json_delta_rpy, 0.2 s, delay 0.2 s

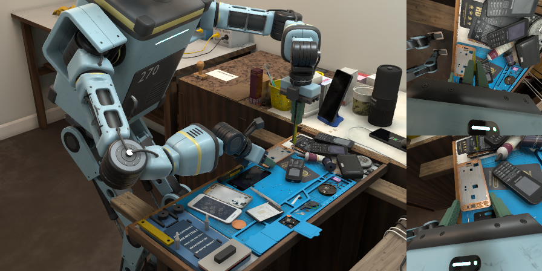R 459 27 781, 20 74 -64, 97 -26 0, 67. L 519 136 885, -1 0 -100, 96 -26 -1, 6. Base. Camera 945 -1145 1535, -45 76 -47, 86 51 0

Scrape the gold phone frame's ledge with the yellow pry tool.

{"right": {"grip": 0.52}, "left": {"position": {"x": -23.9, "y": 6.3, "z": -0.1}, "grip": 0.00}}
